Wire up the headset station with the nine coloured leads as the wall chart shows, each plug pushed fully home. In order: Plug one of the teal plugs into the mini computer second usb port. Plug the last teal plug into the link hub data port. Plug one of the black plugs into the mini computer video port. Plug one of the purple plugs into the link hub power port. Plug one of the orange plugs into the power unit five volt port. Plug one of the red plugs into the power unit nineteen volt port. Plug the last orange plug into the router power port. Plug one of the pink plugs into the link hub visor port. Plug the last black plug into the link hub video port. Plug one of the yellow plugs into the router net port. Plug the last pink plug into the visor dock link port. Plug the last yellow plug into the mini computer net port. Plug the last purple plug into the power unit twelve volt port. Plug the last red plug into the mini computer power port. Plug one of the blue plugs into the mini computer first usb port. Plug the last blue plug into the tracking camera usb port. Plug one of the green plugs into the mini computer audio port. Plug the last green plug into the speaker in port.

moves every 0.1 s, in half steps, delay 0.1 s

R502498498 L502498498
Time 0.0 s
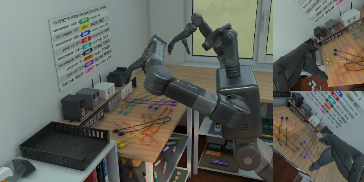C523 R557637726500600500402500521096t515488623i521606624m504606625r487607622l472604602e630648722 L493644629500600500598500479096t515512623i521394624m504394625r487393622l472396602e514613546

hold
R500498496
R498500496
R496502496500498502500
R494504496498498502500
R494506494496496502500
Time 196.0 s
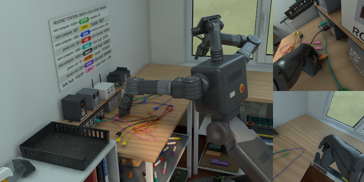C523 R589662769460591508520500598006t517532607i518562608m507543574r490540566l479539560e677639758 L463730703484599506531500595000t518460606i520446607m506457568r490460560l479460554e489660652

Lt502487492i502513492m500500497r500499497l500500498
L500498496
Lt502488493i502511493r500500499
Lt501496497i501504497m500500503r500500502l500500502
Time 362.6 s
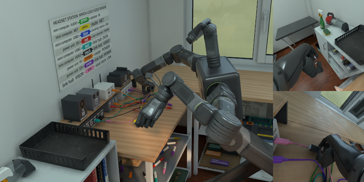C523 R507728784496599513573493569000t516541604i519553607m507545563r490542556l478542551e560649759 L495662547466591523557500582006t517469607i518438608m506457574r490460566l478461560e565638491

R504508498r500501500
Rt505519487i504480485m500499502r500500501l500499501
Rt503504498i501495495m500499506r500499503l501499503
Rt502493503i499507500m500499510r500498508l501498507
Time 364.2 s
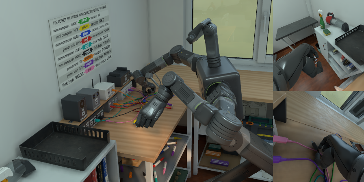C523 R507730784495599513573495569009t518529606i518563608m507543574r490541566l478540559e561649759 L495662547466591523557500582006t517469607i518438608m506457574r490460566l478461560e565638491

R502496500493502512500t496481501i498514500
Rt497484499
R500496498502502502500t499490498
R500494498502504502500t501495497
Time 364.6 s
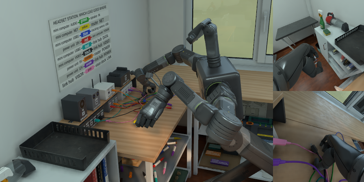C523 R507729784490599510573500568035t514510608i516577608m507543574r490541566l478540559e564649760 L495662547466591523557500582006t517469607i518438608m506457574r490460566l478461560e565638491

R500492498504504502500t502498497
R500490500504506502500t502500497
R500486500504508502500t502501497
R500482500504510502500t502501496
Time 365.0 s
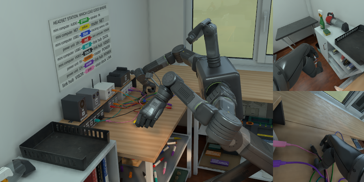C523 R507728784489599512576500565034t515511608i516577608m507543574r490541566l478540559e564649760 L495662547466591523557500582006t517469607i518438608m506457574r490460566l478461560e565638491

R504472498504512502500t501501496
R506462496502514502500t501500496
R507456490502514502500t500500497
R507458486502514502500t500500499e504488502
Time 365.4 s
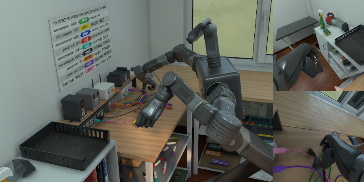C523 R508722784489598515582500558029t516517607i516577608m507543574r490541566l478540559e565647761 L495662547466591523557500582006t517469607i518438608m506457574r490460566l478461560e565638491

R505472488t499500500e500486500
R502486494e500494500
hold
hold
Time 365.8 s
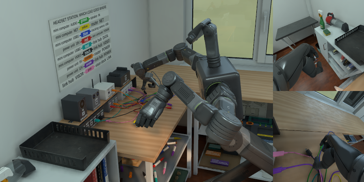C523 R508718782489598516584500555028t516517607i516577608m507543574r490541566l478540559e565646761 L495662547466591523557500582006t517469607i518438608m506457574r490460566l478461560e565638491

hold
hold
R496502498500508506500t501502500i501497500
R490506497497514512500t501508500i501491500
R488510499497520518500t502512500i502488500
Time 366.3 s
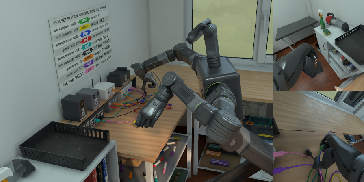C523 R508718782488598517584501554028t516517607i516577608m507543574r490541566l478540559e565646761 L495662547466591523557500582006t517469607i518438608m506457574r490460566l478461560e565638491

R490510499496524522500t501511500i501488500
R492510499496526524500i501495500
R492508497498526524500i500496500
R492510497498526524500t500503500
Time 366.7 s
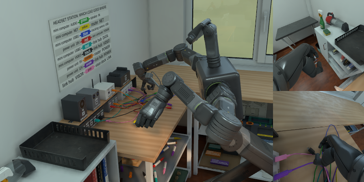C523 R505721782476595517591517538009t517530607i518564608m507543574r490541566l478540559e566647761 L495662547466591523557500582006t517469607i518438608m506457574r490460566l478461560e565638491

R494512498500524522500t500495499i501496499
R496514498501520518500t500498500i500499500
R496514498501514512500t500500499
R498516498t500505499i500497499m500500499r500500499
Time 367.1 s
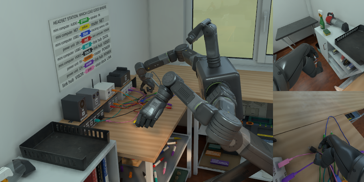C523 R503724782466591522593529523009t517528606i518561608m507543574r490541566l478540559e568648761 L495662547466591523557500582006t517469607i518438608m506457574r490460566l478461560e565638491

R498518500t500501500i500501500m499500500r500499500
R500516498t500501500i500499499
R500512498t500501501i500502501m500500501r500500501
Rt500502499
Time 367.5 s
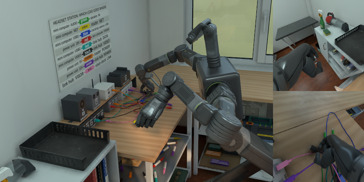C523 R503727782465591523593530521006t517531606i518561607m506543574r490540566l478540559e567649761 L495662547466591523557500582006t517469607i518438608m506457574r490460566l478461560e565638491

R500502500t501501500
hold
Rt500504501i500495500
hold
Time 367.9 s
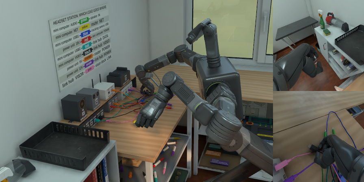C523 R503728782465591522593530522005t518532606i518562608m506543574r490540566l478540559e567649761 L495662547466591523557500582006t517469607i518438608m506457574r490460566l478461560e565638491

Rt500504500i501494500
Ri501494500
Rt500502500i501494500
Ri501494499
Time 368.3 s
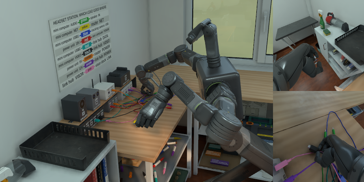C523 R503728782465591522593530522000t518536606i519556608m507543574r490540566l478540559e567649761 L495662547466591523557500582006t517469607i518438608m506457574r490460566l478461560e565638491

Rt500499499i500498498
Rt501504497i501495496m500500498r500500498l501500499
Rt501505497i501494497m500500497r500500497l501500498
Rt500506497i501494497m500500497
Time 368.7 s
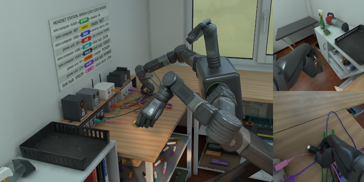C523 R503728782465591522593530522000t518536606i519552608m507543573r490540565l479540559e567649761 L495662547466591523557500582006t517469607i518438608m506457574r490460566l478461560e565638491

Rt500507497i501493497m500500497r500500497l500500498
Ri501493495m500500497r500500497l500500498
Rt501508496i501492495m500500497l500500498
Rt501509496m500500497r500500497l500501498
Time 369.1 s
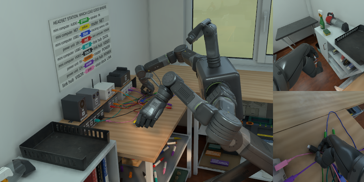C523 R503728782465591522593530522000t517536607i519552608m507544569r490540562l479540556e567649761 L495662547466591523557500582006t517469607i518438608m506457574r490460566l478461560e565638491

R502496500t502510495i502491494m500500497l500501498
R504492504
R504490506t501510495i502490494m500500497r500501498l500501498
R504490506
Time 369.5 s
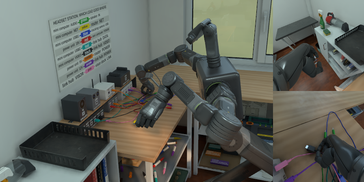C523 R503727783465591522593530522000t518538606i519550608m507544566r491540559l479541554e567649761 L495662547466591523557500582006t517469607i518438608m506457574r490460566l478461560e565638491

R502494502t500506497i501494496m500501498l500501498
Rt500507496i501493495m500501500r499501499l500500499
Rt501508496
Rt501509495i502492494
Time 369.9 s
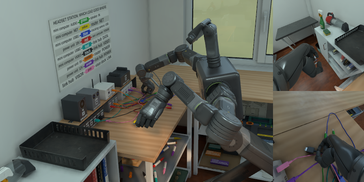C523 R503727783465591522593530522000t518538606i520550608m507544564r490542558l478542552e568649761 L495662547466591523557500582006t517469607i518438608m506457574r490460566l478461560e565638491

Ri500492494r500501499
Rt500510495i500491494m500500499
hold
Rt501511494i502489493
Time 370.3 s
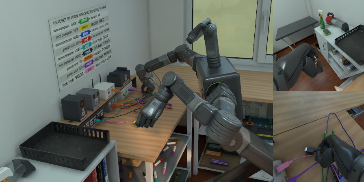C523 R503727783465591522593530522000t518538606i519550608m507545564r490542557l478541552e568649761 L495662547466591523557500582006t517469607i518438608m506457574r490460566l478461560e565638491

R506498506501498492500t501512493i502489492m500500501r500500501l501500501
R511500515503494480500i502488491m500500503r500499502l501499502
R514502521506490472500t501513492m500499503
R516502521506488470500t501514492i502487490r500499502l500499502
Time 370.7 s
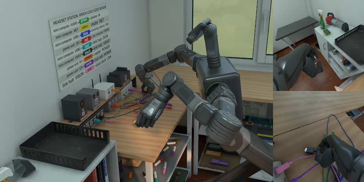C523 R505727785472593523594523524000t518538607i520550608m507544566r490542558l479541553e564649760 L495662547466591523557500582006t517469607i518438608m506457574r490460566l478461560e565638491

R516502521506490468500m500500501
R516502521508490471500t502515491i503486489
R511506515506494478500
R508508507t502516490i503485488
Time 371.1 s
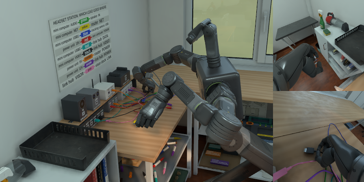C523 R508728790489596526595502532000t518538607i519550608m507544567r490541560l478540554e558650758 L495662547466591523557500582006t517469607i518438608m506457574r490460566l478461560e565638491

R504510500
R502508500t502517489i504484487
Rt502513492i503489491m500500501r500500501l501500501
Rt500504497i500500496m500500502r500499503l501499502
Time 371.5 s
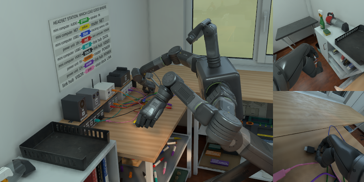C523 R509729790492596526595499532000t518538606i519550608m507544567r490541560l478540554e557650758 L495662547466591523557500582006t517469607i518438608m506457574r490460566l478461560e565638491

Rt500495499i499509499m499501504r500499505l500499504
Rt500493500i499511500m499499506r500499505l500499504
Rt500491502i499510501m500499504r500500502l500500503
Rt500493503i499505501m500499503r500500502
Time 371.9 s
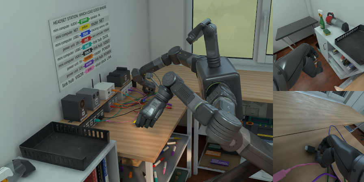C523 R509730790492596526595499532001t518535605i518559607m506544572r490540565l478539559e557651758 L495662547466591523557500582006t517469607i518438608m506457574r490460566l478461560e565638491

Rr500500501
Rt500500501
Rt500501500
hold
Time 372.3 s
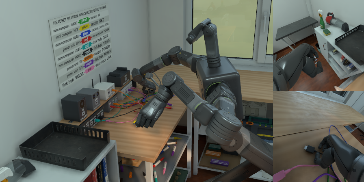C523 R509730790491596526595500532007t518531607i518562608m506543574r490540566l479539559e557650758 L495662547466591523557500582006t517469607i518438608m506457574r490460566l478461560e565638491

Rt500501499
hold
hold
hold
R496496502500490500500e500492500
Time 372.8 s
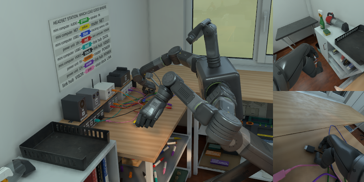C523 R509730790491596526595500532006t518532606i518562608m506543574r490540566l479539559e557651758 L495662547466591523557500582006t517469607i518438608m506457574r490460566l478461560e565638491

R490496503498482500500
R487496507498484500500
R491500509
R493500508
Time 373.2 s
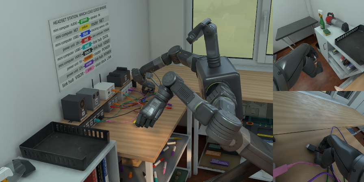C523 R507730791490596524592500540006t518532606i518562608m506543574r490540566l479539559e557650758 L495662547466591523557500582006t517469607i518438608m506457574r490460566l478461560e565638491

hold
hold
Rt500502500i500498500
Rt500506498i501494497m500500499r500500499l500500499
Rt500501500i500498500m500500501r499500500l501500500
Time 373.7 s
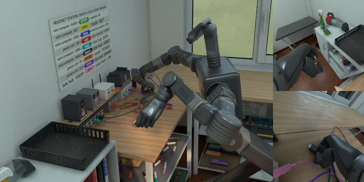C523 R506730792490596524591500540005t518533606i518562608m506543574r490540566l479539559e556650757 L495662547466591523557500582006t517469607i518438608m506457574r490460566l478461560e565638491

Rt500504498i501495498m500500499r500500499
Rt501506497i501494497m500500497r500500497l501500497
Rt501504499i501496499
Rt500502500i500499500m500500497r500500497
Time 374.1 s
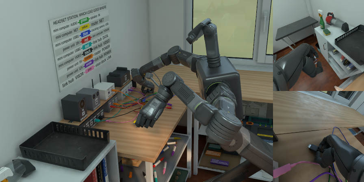C523 R506730792490596524592500540000t518537604i519555605m506543572r490540564l479539558e556650757 L495662547466591523557500582006t517469607i518438608m506457574r490460566l478461560e565638491

R500498502i500501502m500500497r500500497l500500498
R500498504t500502500i500499500m500500497l500500498
Rt500507497i501494498m500500497r500501498l500501498
Rt501513493i502489494m500500497r500501498
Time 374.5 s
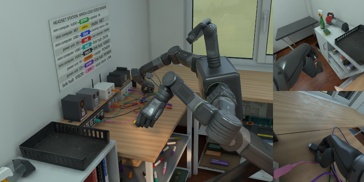C523 R506730792490596524592500540000t518538605i519555606m506544569r490540561l479539555e556650757 L495662547466591523557500582006t517469607i518438608m506457574r490460566l478461560e565638491

Rt502515491i503487492m500500497r500501498l500501498
Rt501512493i502489494m500500497r500501497
Ri502490495m500500497l500501498
Rt501511494
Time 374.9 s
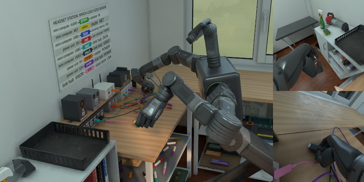C523 R506730792490596524592500540000t518540604i519553605m506544566r490541559l479540553e556650757 L495662547466591523557500582006t517469607i518438608m506457574r490460566l478461560e565638491

Rt501512494m500501498r499501498l500501499
Rl500501499
hold
Ri502489494r500501499
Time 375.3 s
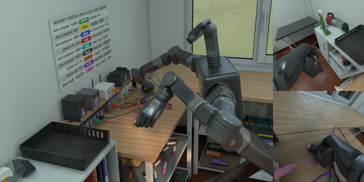C523 R506730792490596524592500540000t518540604i519554606m506545563r490542556l478542551e556650757 L495662547466591523557500582006t517469607i518438608m506457574r490460566l478461560e565638491

R502496498t501509495i502492496m500500501r500501501l501499501
R502496496t500501499i500499499m500499505r500499504l501498503
Rt499493502i498506501m500499509r500498508l500499505
R502496498t499492503i496509502m500501507r500499505l501498507
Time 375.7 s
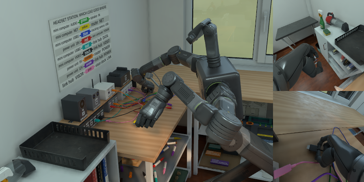C523 R506730792490596524592500540000t519540605i522554606m506545565r490542557l478541552e556650757 L495662547466591523557500582006t517469607i518438608m506457574r490460566l478461560e565638491

Rt499491503i497509502m500500507r500500503l500499505
R500496500t500496500i499504501r500500502l501499503
Rr500500502
Rr500500502l500500501
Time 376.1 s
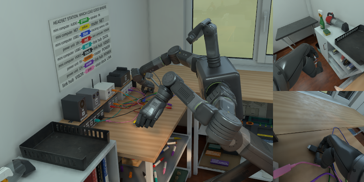C523 R506730792490596524592500540007t517531607i518563608m506544574r490541563l478539559e556650757 L495662547466591523557500582006t517469607i518438608m506457574r490460566l478461560e565638491

Rr500500502l500500501
hold
Rr500499501
R500496498500502500500
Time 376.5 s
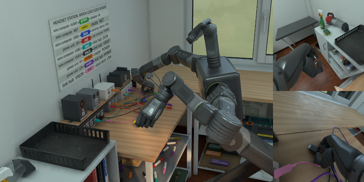C523 R506730792490596524592500540007t518532606i518563608m506544574r490541566l478539560e556650757 L495662547466591523557500582006t517469607i518438608m506457574r490460566l478461560e565638491

R494492496498512500500
R490490493496520500500
R490490495
R498492500
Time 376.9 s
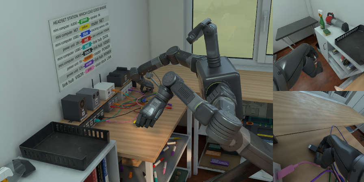C523 R505729791492597523595500532007t518532606i518563608m506544575r490540566l478539560e553650756 L495662547466591523557500582006t517469607i518438608m506457574r490460566l478461560e565638491

R500494502500502500500
hold
hold
Rt500504500i500496500
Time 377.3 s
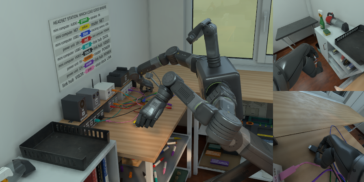C523 R505728792492597523595500531007t518532606i518563608m506544575r490540566l478539560e553650756 L495662547466591523557500582006t517469607i518438608m506457574r490460566l478461560e565638491

Rt500505500i500495500
Ri501495500
Rt500500499i500498499
Rt502511493i503487492m500500498r500500498l501500498
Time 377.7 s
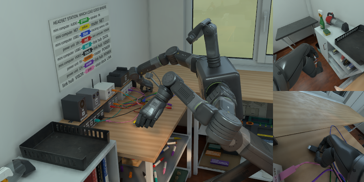C523 R505728792492597523595500531000t518536606i519558608m506544574r490540566l478539560e553650756 L495662547466591523557500582006t517469607i518438608m506457574r490460566l478461560e565638491

Rt503522485i505479484m500500497r500500497
Rt504526481i505476480l501500497
Rt504523483i503479484m500500497r500500497l501500497
Rt504523483m500500497r500500497
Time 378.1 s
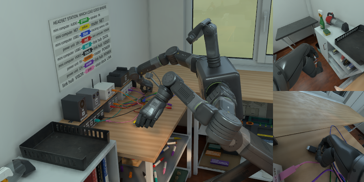C523 R505728792492597523595500531000t518541603i520552605m506544571r490540563l479539557e553650756 L495662547466591523557500582006t517469607i518438608m506457574r490460566l478461560e565638491

Rt500498503i499501503m500500503r500500503l500500503
Rt500500501i499500501
Rt502512493i502489494m500500502r500501502l500500502
Rt504523483i505479484m500500497r500501498l500500498
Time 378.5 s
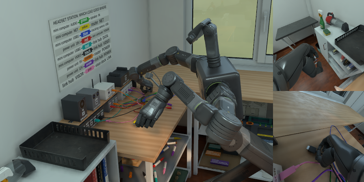C523 R505728792492597523595500531000t517541605i519552607m507544573r490540565l479539559e553650756 L495662547466591523557500582006t517469607i518438608m506457574r490460566l478461560e565638491

Rt505527478i506476479r500500497l501500497
R500496498504498502500t504523482i505480483m500500497r500500497
R500494498512492505500t504520485i505483486m500500497r500500497l501501497
R500494498516488505500t503517487i504485488r500500498l500500498
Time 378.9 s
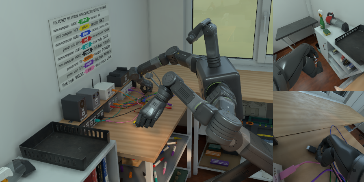C523 R505728792491596526594500533000t517542606i519551607m507544569r490540562l479539556e554650756 L495662547466591523557500582006t517469607i518438608m506457574r490460566l478461560e565638491

R498496500t502507493i502495494m500500501r500500501l500500501
Rt501494499i500508500m499501503r500501504l500500503
R498498500t499487502i498514501m499500506r500500504l500500503
R500500500t499487503i496513503r500500503l500500503
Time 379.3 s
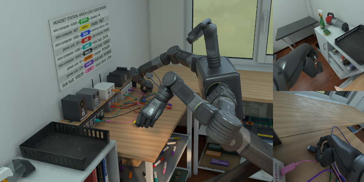C523 R504728792488595530593500536000t518537605i521557606m506544571r490541564l479539557e555649757 L495662547466591523557500582006t517469607i518438608m506457574r490460566l478461560e565638491

R500506500t499492502
R500510500i499501501r500500501
R500510498
R500506498t500501500
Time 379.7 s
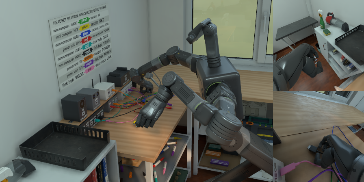C523 R504729792488595530593500536009t517530607i518564608m506544574r490540566l479539559e554650756 L495662547466591523557500582006t517469607i518438608m506457574r490460566l478461560e565638491

Ri500499500
hold
Rt501502498i500497498
Rt501506497i501493496m501500497r500500498l500500498
Rt501511495i501489494r500500497
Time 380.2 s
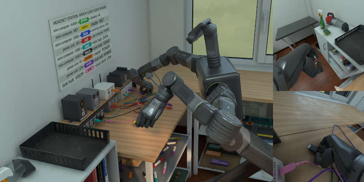C523 R504730792488595530593500536005t518532605i518561607m506544574r491540565l479539559e554650756 L495662547466591523557500582006t517469607i518438608m506457574r490460566l478461560e565638491

Rt501509497i501491497m500500497l501500497
Rt500496502i499505503m500500502r500500502l500500502
Rt499492504i498509505r500500502l500500502
Rt499492504i498510505m500500503
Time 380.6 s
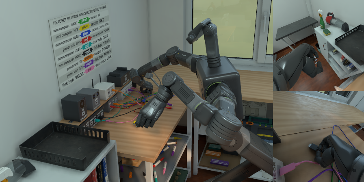C523 R504730792488595530593500536003t518534605i518560607m506544573r491540565l479539559e554650756 L495662547466591523557500582006t517469607i518438608m506457574r490460566l478461560e565638491

R500498500t500496502i499504502r499500501l500500501
Ri500501500
hold
Ri500499499
R500498500500506500500t500501500
R498494500500510500500
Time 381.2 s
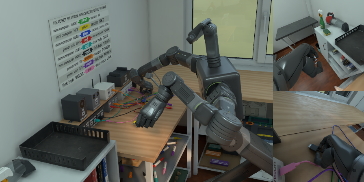C523 R504730792488595530593500536008t517531607i518563608m506544575r490540566l478539560e553650756 L495662547466591523557500582006t517469607i518438608m506457574r490460566l478461560e565638491

R496492500500514500500i500499500
R496492500500514500500
R500494500500512500500
R500496500
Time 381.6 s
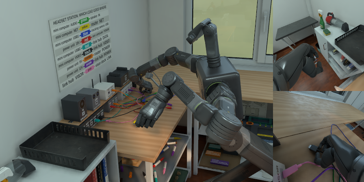C523 R503729792491595531596500527006t517532607i518562608m506544575r490540566l478539560e551651755 L495662547466591523557500582006t517469607i518438608m506457574r490460566l478461560e565638491

Rt500500499
hold
hold
hold
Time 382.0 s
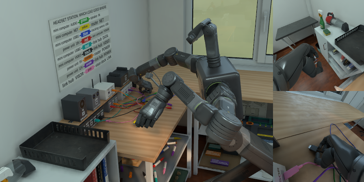C523 R503729792492595531597500526006t517532606i518562608m506544575r490540566l478539560e550651755 L495662547466591523557500582006t517469607i518438608m506457574r490460566l478461560e565638491

Rt501500500
Rt500493501i499506500
Rt500491502
Rt500491501
